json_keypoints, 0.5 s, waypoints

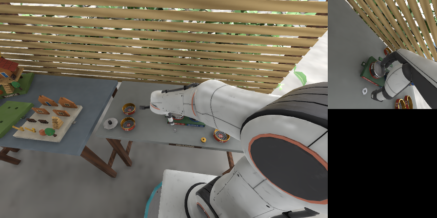R 491 161 113, 1 -25 -97, 99 -10 3, 108, tips 21 2 177, 34 131 178, 9 131 178, -14 57 94, -31 55 84. Base. Camera 17 167 736, 63 8 -77, 12 -99 0
{"arm": {"points": [490.2, 191.5, 228.9, 427.1, 167.8, 110.8, 554.5, 155.1, 114.8], "thumb": [21.2, 1.8, 176.6], "index": [34.0, 131.2, 178.3], "middle": [8.6, 131.2, 177.9], "ring": [-13.9, 57.2, 93.5], "little": [-30.5, 55.1, 84.1]}, "base": [0.0, 0.0, 0.000]}

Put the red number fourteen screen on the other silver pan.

{"arm": {"points": [420.7, 117.4, 228.8, 351.5, 118.0, 111.7, 466.2, 61.0, 113.7], "thumb": [21.6, 1.4, 176.6], "index": [33.9, 131.6, 178.2], "middle": [8.6, 131.5, 178.0], "ring": [-13.9, 57.3, 93.3], "little": [-30.3, 55.3, 84.3]}}
